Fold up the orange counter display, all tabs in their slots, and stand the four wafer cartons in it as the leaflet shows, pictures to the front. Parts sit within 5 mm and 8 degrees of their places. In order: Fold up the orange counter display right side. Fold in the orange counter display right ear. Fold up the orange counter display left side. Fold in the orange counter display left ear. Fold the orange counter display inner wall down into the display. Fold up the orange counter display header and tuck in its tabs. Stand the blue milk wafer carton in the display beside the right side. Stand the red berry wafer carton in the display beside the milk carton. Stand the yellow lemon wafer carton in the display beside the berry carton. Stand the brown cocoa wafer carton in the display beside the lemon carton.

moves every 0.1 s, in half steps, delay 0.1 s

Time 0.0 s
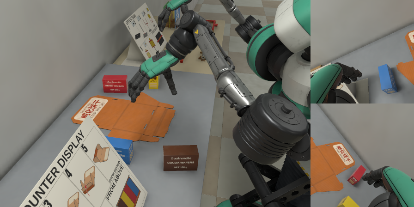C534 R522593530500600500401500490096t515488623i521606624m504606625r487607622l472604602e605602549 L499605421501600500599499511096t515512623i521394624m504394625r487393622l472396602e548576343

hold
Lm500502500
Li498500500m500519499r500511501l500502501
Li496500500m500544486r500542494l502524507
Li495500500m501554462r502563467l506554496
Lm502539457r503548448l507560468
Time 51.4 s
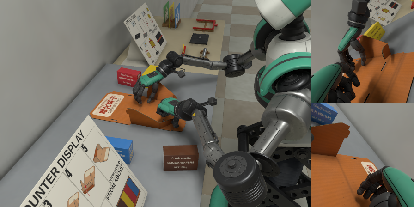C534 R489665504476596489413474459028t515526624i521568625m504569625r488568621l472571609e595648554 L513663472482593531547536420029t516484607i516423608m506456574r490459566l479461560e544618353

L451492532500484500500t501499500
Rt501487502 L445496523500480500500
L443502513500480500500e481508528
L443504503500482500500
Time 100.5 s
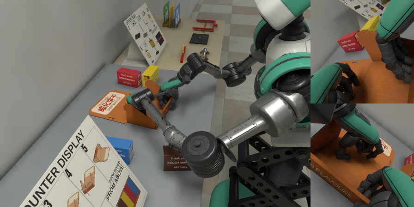C534 R515665494502600494404503529016t516540623i522572627m504570627r487566623l473570609e593655543 L488670491505596527531525408028t516482606i516423608m506456574r490459566l479461560e530627382

Rm500492500
Lt503507501
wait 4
R500502502
R500500502 Lt503507501
R500498502500502498500
Lt502508501
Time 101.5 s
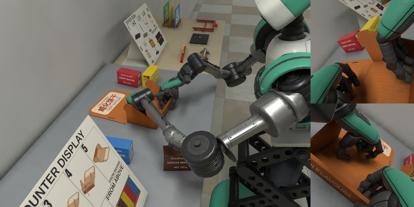C534 R515665494501600494404503529016t516540623i522572627m503570628r487566623l473570609e593655543 L487669492505596527531525408028t516483607i516423608m506456574r490459566l479461560e530627382

R502496502
R502494500498502498500
R500492500498502500500
Lt502507500
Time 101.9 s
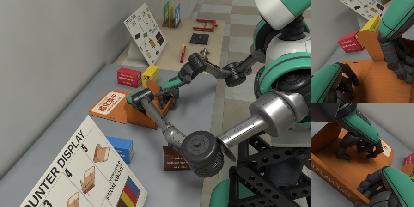C534 R515664494501600494405502530016t517541623i522572627m503571629r486566623l473570610e593655543 L487669492505596527531525408029t516484607i516423608m506456574r490459566l479461560e530627382

hold
R498494502m500491499
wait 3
Lt501508500
Lt501508499
Lt501509499
hold
hold
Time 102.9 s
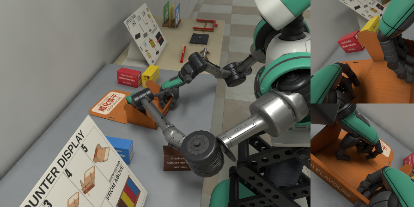C534 R515664494500600494405502530015t517541623i522571627m503571630r486566623l473570610e593655543 L487669492505596527531525408030t516484607i516423608m506456574r490459566l479461560e530627382

Rt499508497i498484496m501484494r501494498l500494500
Rt501521490i498476493m501480492r501493497l500488500
Rt503533481i498471490m501478491r501492497l500489500
Rt504537479i499476491m501483493r501496499l499495500
hold
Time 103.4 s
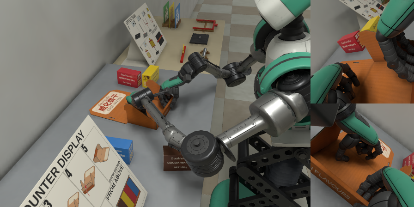C534 R515664494500600494405502530013t517538624i522566626m503565628r487561621l473559610e593655543 L487669492505596527531524408030t517485607i516423608m506456574r490459566l479461560e530627382

Rr501496499l498501500
hold
Lt501508500
R500498500
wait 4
R500496500t504537478l496500500
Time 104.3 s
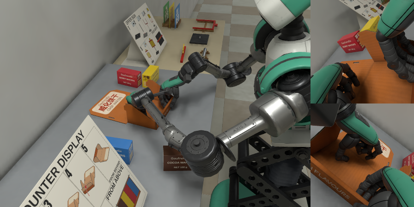C534 R515664494500600494405502530012t517538624i523566626m503565628r488562622l474560609e593655543 L487669492505596527531524408030t517485608i516423608m506456574r490459566l479461560e530627382

hold
R500494500 Lt500508500
R500492502
R498492502 Lt500508499
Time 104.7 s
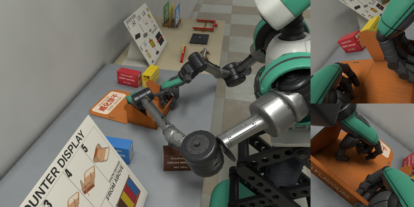C534 R515664494500600494405502530012t517538624i523566626m503565628r488561622l474560609e593655543 L487669492505596527531524408030t517485608i516423608m506456574r490459566l479461560e530627382

R498492502
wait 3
Rt504537478m502485494r500497499l495500500
hold
hold
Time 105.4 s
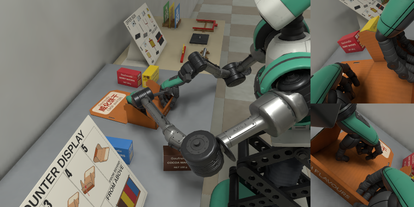C534 R515663494500600494405502530012t517538624i523566626m503565628r488561622l474560609e593654543 L488669492505596527531524408030t517485608i516423608m506456574r490459566l479461560e530627382

hold
Lt500508499
R498496502498502498500t502525489i498486496m500491497r500498500l498500500
R496506503497502494500t500504499i500498500m500498500r500499500l499500500
R493514503496502491500t500499500i500501500m500501500r500501500l500501500
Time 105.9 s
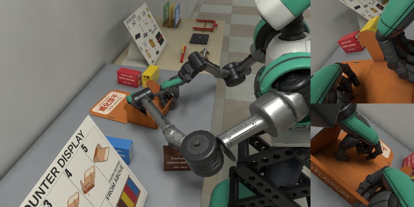C534 R515663494501600494405502530012t518538624i523566626m504565628r487562622l474559609e592654543 L488669492505596527531524408030t516485608i516423608m506456574r490459566l479461560e530627382

R493522503496500489500t500499500i500501500m500502500r500502500l500502500
R494528503496500489500t500500499i500502500m500503500r500503500l500502500 L504536497
R494530503498500488500t500500499i500502500m500502500r500503500l500502500
R496526503498500488500t499494499i500504499m500504499r500506500l499506500
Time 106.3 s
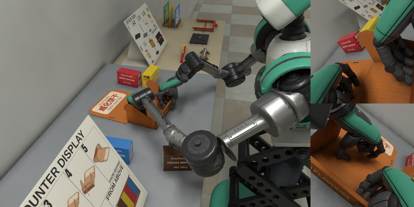C534 R514665495506600492405508530020t518533625i523569627m504568628r487564622l476561609e592654542 L488669492505596527531525408030t515485608i516423608m506456574r490459566l479461560e530627382

R498528502496500489500t498494499i499503498m500504499r500504500l498507500
R500528502496500491500t497494500i498502499m500503500r500501500l497506500
R500526502t498498500i498502500l496507500
Rl496505500 Lt502508500
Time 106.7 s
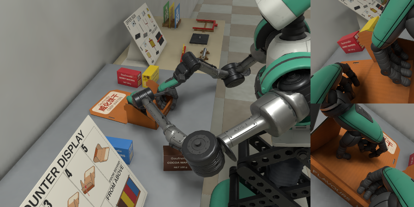C534 R514666495509599491405511530027t516527624i522570624m504567624r487568622l474568609e591654541 L488669492505596527531525408030t515485608i516423608m506456574r490459566l479461560e530627382

Rt500501500r500499500
Ri498502501m501503502
Rt500502500i499504501r500497500l499498500
R503518504t500504500r500494500l500494500 Lt502509500
R505514503
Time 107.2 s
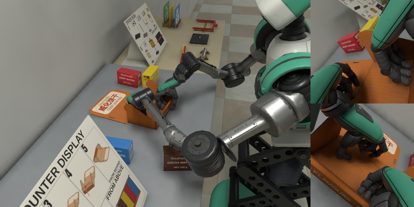C534 R514666494509599491405511530026t515527624i521569624m504567624r487566622l472572609e590654541 L488669492505596527531525408030t516484608i516423608m506456574r490459566l479461560e530627382

Rt500503500i500503501m500502501r500499499l500494500 Lt503509500
R502514502t500503500l500495500 Lt502509499
Rt500499500r500501499l499500500
R502514502t500506498i500498500m500499500l499503500
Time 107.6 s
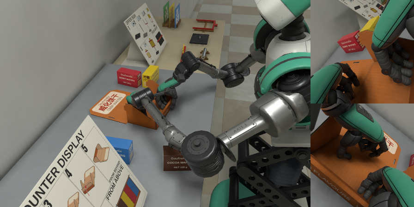C534 R514666495510599491405513529024t515530624i521570625m504568624r487565622l474565609e590654541 L488669492505596527531524408030t517484608i516423608m506456574r490459566l479461560e530627382

hold
Rr500499500l499501500
Ri500497500l499499500
Rt500506499m500498500
Rt501507498i500496500r501498500
Rt501509498m500497500l498500500
Rt501510497i499495499
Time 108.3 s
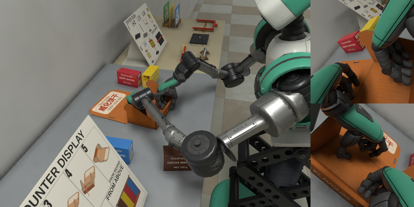C534 R514666495510599491405512530022t515532624i521570625m504568624r488565622l474566609e590654541 L488669492505596527531525408030t517485608i516423608m506456574r490459566l479461560e530627382

Rt501511497i499494499r500498499
Rt501512496i500494499m500496499
Rt501513496i500494499l499499500
hold
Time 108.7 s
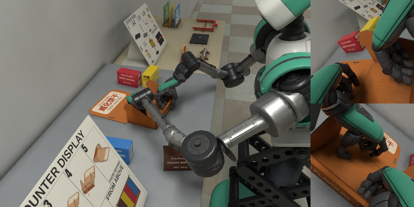C534 R514666494510599491405513529020t516533624i521569625m504567624r488564621l474567609e590654541 L488669492505596527531525408030t517485608i516423608m506456574r490459566l479461560e530627382

Rt501515495i500493498m500496499
hold
Rt501517494i500493498m500495499r500498500
hold
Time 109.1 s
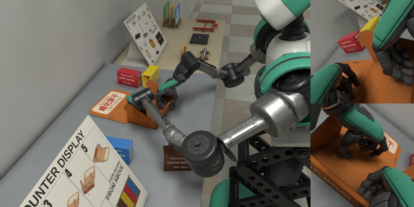C534 R514666494511599491405513529019t516533623i521568624m504567624r488564621l474566609e590654541 L488669492505596527531525408030t517484608i516423608m506456574r490459566l479461560e530627382

Rt501518494i500492499
R500512502t502519493
R500510502t502520492i499491498m500495499
R500510502500502498500t502522492i499490498m501494499r500497499l499498500
hold
R502508502500502500500t502524490i500489497m500493498r500496499
Rt502526490i500488497m500492498
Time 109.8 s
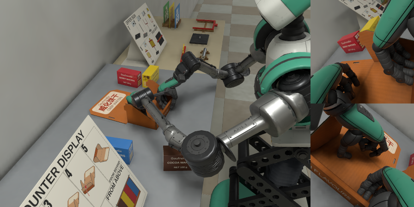C534 R514666494510599491405512530018t516534624i521567625m504566624r487563621l474565609e590654541 L488669492505596527531525408030t517485608i516423608m506456574r490459566l479461560e530627382

Rt502526489i500487496m500491497l498499500
R500506502t503527488i499486496
R500506502500502500500
R502504502t503529487i500485495m501490496r501495499
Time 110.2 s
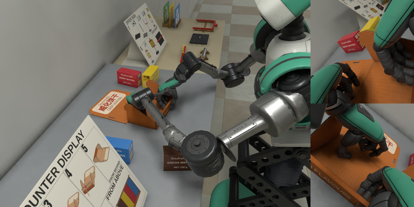C534 R514666494510599492405512530017t516535623i521567625m504566625r487563621l474565609e590654541 L488669492505596527531524408030t517485608i516423608m506456574r490459566l479461560e530627382

hold
Rt503530486i500483495m501488496r500495498l499499500
R500504502t503531485m500488496r500494498
Rt503532484i499482494
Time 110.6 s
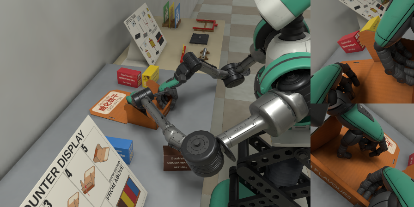C534 R514666494509599492405511530016t516535623i522567625m505566625r488563622l474565609e591654541 L488669492505596527531524408030t517485608i516423608m506456574r490459566l479461560e530627382

Lt501508500
hold
hold
hold
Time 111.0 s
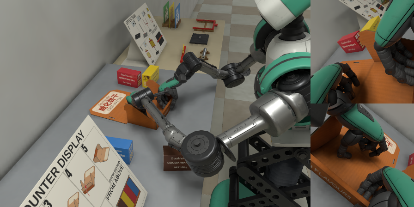C534 R515666494509599492405511530015t516536623i522566625m504565625r487562621l474564609e591655541 L488669492505596527531524408030t517485608i516423608m506456574r490459566l479461560e530627382

Lt500508499
hold
R500504502500500500500
R500502502500500502500
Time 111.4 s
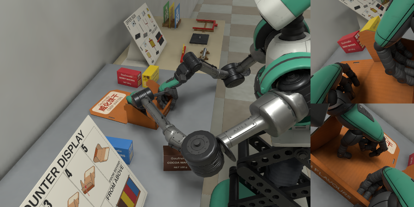C534 R515666494509599492405511530015t516536623i522566625m504565625r487562621l474564609e591655541 L488669492505596527531524408030t516485608i516423608m506456574r490459566l479461560e530627382

R500500502501502504500
R500498502m501488495l499499500
R500496502501502504500
R500494502501502504500
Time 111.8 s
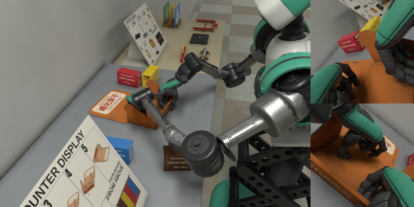C534 R515666494507600493405508530014t516536623i522566625m504565625r487562621l474564609e592655542 L488669492505596527531524408030t516485608i516423608m506456574r490459566l479461560e530627382

R500492502501502506500
R498490502501502506500
R498488502501500506500
R498488502501500506500t502530486i499482494m500487494r501494498
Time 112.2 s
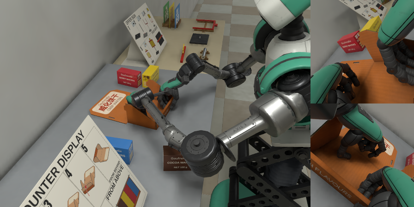C534 R515666494504600494405505530013t516537623i522566625m505565626r487562621l474564609e593655542 L488669492505596527531524408030t516485608i516423608m506456574r490459566l479461560e530627382

R498488502501502506500
Rt502531485i498481494m500486494l499498500
hold
Rt503533483l499497500
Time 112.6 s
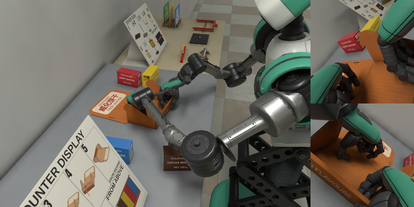C534 R515665494501600495405502530012t516537624i521565625m504564625r488561621l474563609e593655543 L488669492505596527531524408030t516485608i516423608m506456574r490459566l479461560e530627382

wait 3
Ri500482493l499501500
hold
Lt501508500
hold
hold
R498492502
R498490502
R498488502
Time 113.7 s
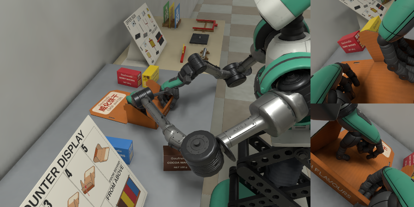C534 R515665494500600495405502530012t516537624i520564625m504563625r488561621l474562609e593655543 L488669492505596527531524408030t517485608i516423608m506456574r490459566l479461560e530627382

hold
hold
Rt502532483m500487494
hold
hold
Lt500508499
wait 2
R500492502501500504500
R500492502502500510500
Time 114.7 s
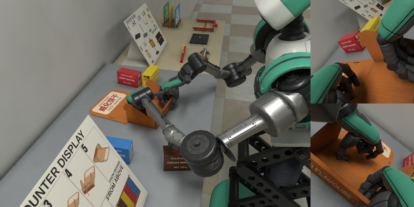C534 R515664494500600495405502530011t516537624i520564625m504563625r488561621l474562609e593655543 L488669492505596527531524408030t517485608i516423608m506456574r490459566l479461560e530627382

R502494502504500511500
R502494502504502511500
R500494502504502511500
R500494502504500511500
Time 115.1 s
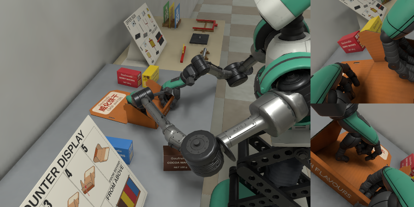C534 R515665494493600497405494530011t516538624i520564625m504563624r488561621l473562609e596655544 L488669492505596527531524408030t517485608i516423608m506456574r490459566l479461560e530627382

R500492502504500511500
R500492502504502511500
hold
R498494500501500504500t501532484m501487494r500496499
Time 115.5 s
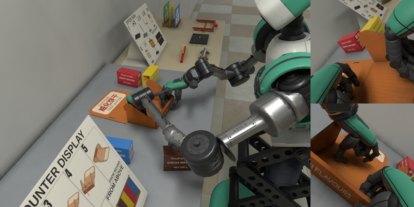C534 R515665494486599500405486530011t516538623i520564625m504563624r488561621l473562609e598655545 L488669492505596527531524408030t517485608i516423608m506456574r490459566l479461560e530627382

hold
R498492502
hold
hold
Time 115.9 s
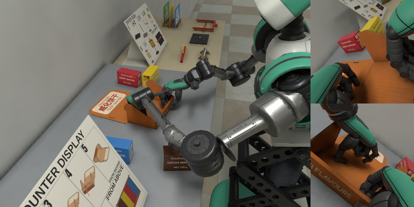C534 R515665494484599500406485529010t516537624i520564625m504562624r487561621l473562609e599655546 L488669492505596527531524408030t516485608i516423608m506456574r490459566l479461560e530627382

R496498501495504487500t500525489i500487496m501490496 L506516497
R492504502489508476500t500509497i500495499m500497499r500499500e470498481 L506498499504502499500
R490506502488506472500t500500499i500501500m500501500r500501500 L505492515506506499500t500508499
R492508502490502471500t501500499i500502500m500502500r500502500l500502500 L506492533504512501500
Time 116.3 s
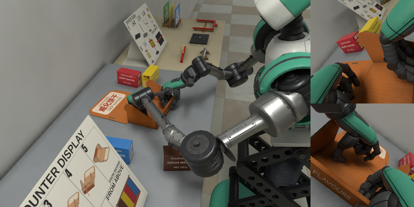C534 R514665495494600496406496533012t515535624i520563625m504562624r487560621l474562609e596655544 L488668492506596527530524408036t516491608i516423608m506456574r490459566l479461560e530627382

R494512501491500473500t501500499i500503500m500503500r500503500l499503500 L510494553502520502500t500495499
R496512503492500479500t501500500i500503500m500502500r500503500l499504500 L510496561502522500500t500493498
R498510502495500485500m500502500l499503500 L509496557502520500500t500493499
R500510502496500489500i500501500 L508500543500516500500t500497499
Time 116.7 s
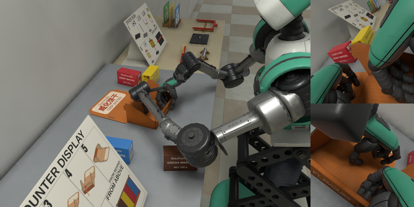C534 R514666495510599490406513533020t515532624i520567625m504566624r487564621l474565609e590655540 L490667503510596528518526405031t516486607i516423608m506456574r490459566l479461560e528628391

R500508500497500493500t500502499 L505516524500510500500
Rl499501500 L502532508
R502510500t500503499 L500538500e505510503
Rt500501500i501503501m500502501l499501501 L500542500
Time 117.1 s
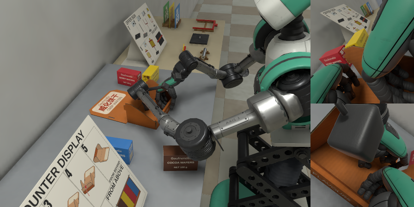C534 R514666495514598489407517533021t515532624i520568624m504567624r487565622l473567609e589654539 L491669507511596527512526404029t517483606i516423608m506456574r490459566l479461560e528629398

Rt500505499i501499500m500500501r500499500l499499501 L500542500
Rt500506498l499499500 L500542502t498502501
Rm500499500
Ri500497500m500499500
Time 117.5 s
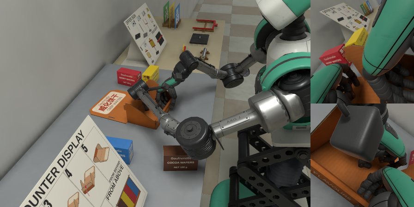C534 R514666494513598489407516533020t515534624i521569625m504568625r487565622l473566609e589654539 L491670507511596526512525404027t518482606i516423608m506456574r490459566l479461560e527628398

Rt500506499r500498499 Lt497503502
R500508500t501507498i500496499m500498500 L503544504t497504502
R500508500500500498500t501508498 L503546504t496504502
Rt501509497i500495499m500497499
R500506502t501509497i500494499l500499500 Lt496505502
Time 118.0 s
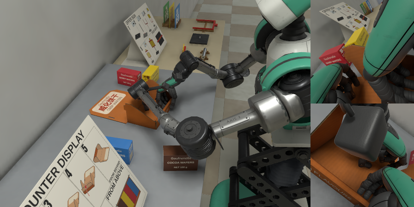C534 R514666494513599489407516533018t515535623i521568625m504568625r487565621l473566609e589654539 L491670507510596526512524404027t518482606i516423608m506456574r490459566l479461560e527628399

Rt501510497m500496499 Lt495505502
R498504502t501510497i500493499
Rt501511496i500492498
Rt501512496i500491498m501495499r501497499
R498504502500502500500t501513495i500490497m501494498 L500548500t495505502
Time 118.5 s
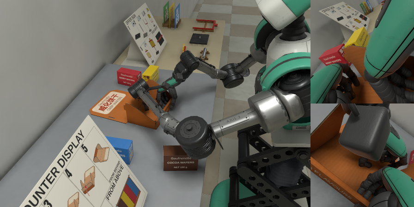C534 R515666494513599489407516533017t516536623i521568625m504568625r487565621l473566609e589654539 L491670507510596525512524404028t517483607i516423608m506456574r490459566l479461560e527628399

Rt501514495
R498502500t501515494i499489497m500493498
Rt501516494 Lt494505501
hold
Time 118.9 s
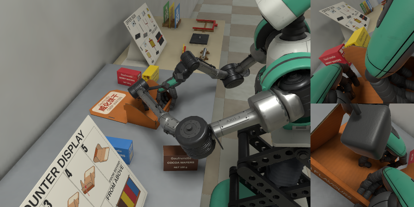C534 R515666494513599490407516533016t516537623i521568625m504568625r488565621l473566609e589654539 L491669507510596525512524404028t517483607i516423608m506456574r490459566l479461560e527628399

Rt502518493i500488497m500492498
R498502502 Lt494505501
Rt502520492i500486496m501491497l499499500
hold
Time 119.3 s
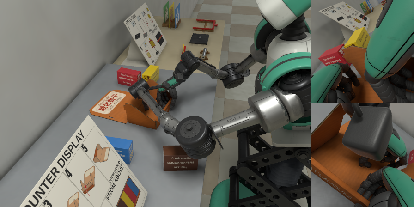C534 R515666494513599490407515533015t516538623i521568625m504567625r488565621l473566609e589654539 L491669507510596525513524404029t516483607i516423608m506456574r490459566l479461560e527628399

Rt503522491i499484496m501490497r500496499
hold
Rt503524489i499483495m500489496l499498500 Lt495506501
Rt503525488i500482494m500488495
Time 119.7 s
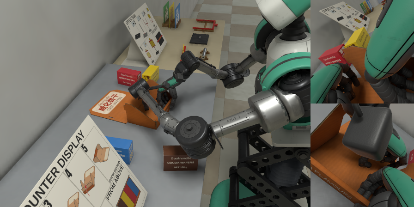C534 R515666494513599490407515533014t516538623i520567625m504567625r488564621l473565609e589654539 L491669507510596525513524404029t516483607i516423608m506456574r490459566l479461560e527627399

Rt503526488r500496499
Rt503527487i500481494m500488495
R500500500500500500500t503528486m500487495
R502500500500500502500t504529485i499480493r501496499 L498550500
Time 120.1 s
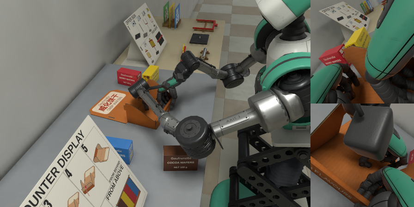C534 R515666494513599490407515533013t516538623i521567625m504567625r487564621l473564609e589654540 L491669507510596525513524404029t516483607i516423608m506456574r490459566l479461560e527627399

R504498499501500504500 L496550501
R504498499501500504500t504529485i499478492m501486494r500495499 L496550499
R504496499501502504500 L494550499t494504500
R506494499501502504500
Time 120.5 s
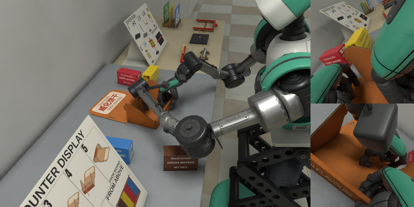C534 R516666494510599491406512533010t516542622i521567625m504566625r487564621l473564609e590655540 L491669508511596525513524404030t517485607i516423608m506456574r490459566l479461560e527627399

R506494499501500504500m501486494r501493498l500499500 Lt493503500
R506494499501500504500t503524487
R508494498501500504500 Lt492502500
R507494497i498477491m500485493l499498500
